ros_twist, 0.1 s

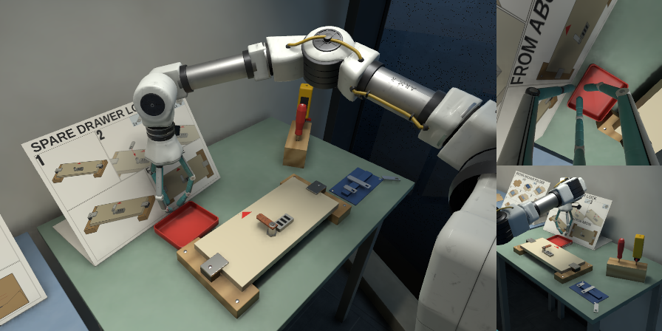R 645 95 54, -1 0 -100, -99 -11 1, 22, tips 0 -17 200, 15 9 200, -15 9 199. Base. Camera 83 406 625, 56 -59 -58, -71 -71 3

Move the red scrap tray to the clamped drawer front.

twist: {linear: {x: -0.002, y: -0.002, z: -0.066}, angular: {x: 0.00, y: 0.00, z: 0.00}}
gripper: {position: 0.022}
thumb: {thumb_x: 0.000, thumb_y: 0.000, thumb_z: 0.000}
index: {index_x: 0.000, index_y: 0.000, index_z: 0.000}
middle: {middle_x: 0.000, middle_y: 0.000, middle_z: 0.000}
cmd_vel: {linear: {x: 0.000, y: 0.000}, angular: {z: 0.00}}
